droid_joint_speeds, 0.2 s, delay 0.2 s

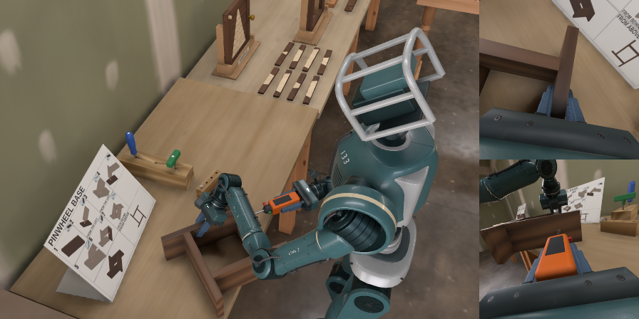R joints -29 0 5 96 -70 55 -121, 330 -107 853, 69 73 0, 73 -69 6, 42. L joints 37 6 -50 78 -3 -99 -90, 540 120 886, 39 41 -83, 74 -67 2, 22. Torso joints 494. Base. Camera 10 1009 2240, 28 -65 -71, -93 -37 -2

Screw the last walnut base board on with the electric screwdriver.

[-0.05, 0.02, 0.06, 0.03, 0.03, 0.06, -0.15, 0.71, 0.08, -0.04, -0.04, -0.15, -0.02, -0.04, -0.06, 1.00, 0.000, 0.000, 0.000, 0.00]
